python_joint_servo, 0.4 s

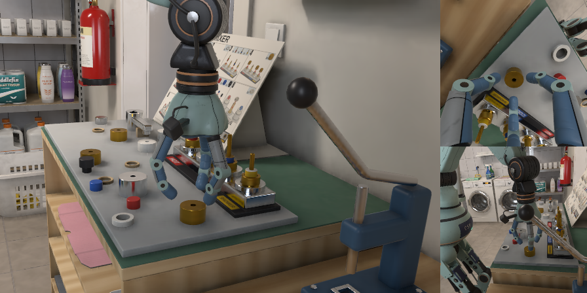R joints 29 41 84 5 48 -141, 492 -284 64, 1 0 -100, -32 95 0, 51, tips 0 -33 147, 29 16 147, -29 17 147. Torso joints 285. Base. Camera 239 -889 325, 42 86 -28, 91 -42 5
arm.servo_j([0.512, 0.721, 1.466, 0.086, 0.840, -2.459])
arm.gripper.move(0.051)
arm.move_thumb(0.000, -0.033, 0.147)
arm.move_index(0.029, 0.016, 0.147)
arm.move_middle(-0.029, 0.017, 0.147)
torso.move(0.285)
base.move(0.000, 0.000, 0.000)

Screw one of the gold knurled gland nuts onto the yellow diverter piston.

arm.servo_j([0.506, 0.764, 1.469, 0.088, 0.794, -2.457])
arm.gripper.move(0.039)
arm.move_thumb(0.000, -0.026, 0.147)
arm.move_index(0.023, 0.014, 0.147)
arm.move_middle(-0.024, 0.014, 0.147)
